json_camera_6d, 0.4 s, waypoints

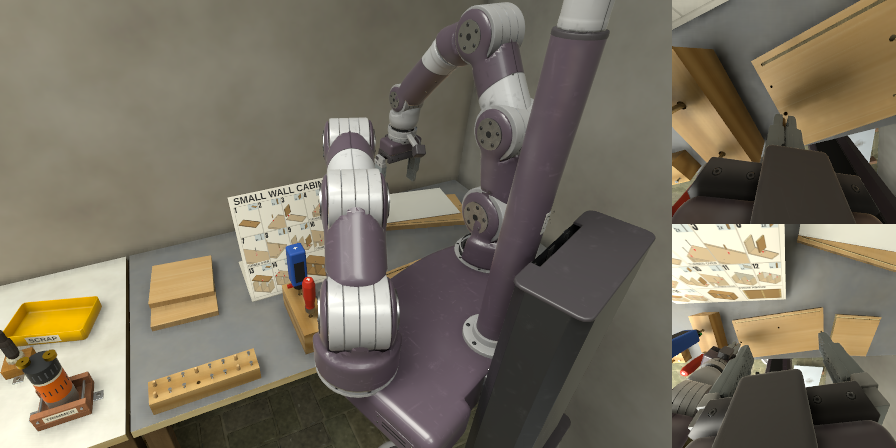R 156 -115 1098, -2 78 63, 86 -30 41, 94. L 27 199 1092, 1 82 57, 99 7 -12, 6. Base. Camera 1659, -2 -82 -57
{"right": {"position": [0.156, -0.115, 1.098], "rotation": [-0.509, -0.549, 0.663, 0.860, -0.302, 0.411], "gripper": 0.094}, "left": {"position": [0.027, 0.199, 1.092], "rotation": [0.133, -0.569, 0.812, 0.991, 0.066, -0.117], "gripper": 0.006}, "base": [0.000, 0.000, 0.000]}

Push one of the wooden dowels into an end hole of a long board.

{"right": {"position": [0.156, -0.115, 1.098], "rotation": [-0.509, -0.549, 0.663, 0.860, -0.303, 0.410], "gripper": 0.094}, "left": {"position": [0.032, 0.219, 1.103], "rotation": [0.134, -0.570, 0.811, 0.991, 0.066, -0.117], "gripper": 0.000}, "base": [0.000, 0.000, 0.000]}
